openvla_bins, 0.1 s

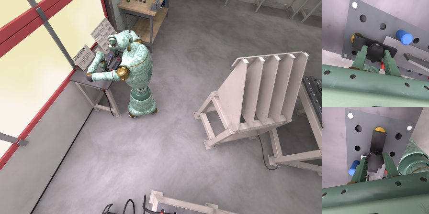R -597 -713 1778, -8 48 87, 99 -9 14, 37. L -673 -461 1633, -8 48 87, 12 -86 49, 37. Base. Camera 1351, 8 -48 -87

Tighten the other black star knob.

128 128 128 124 150 168 0 128 128 128 125 149 165 0 128 128 128
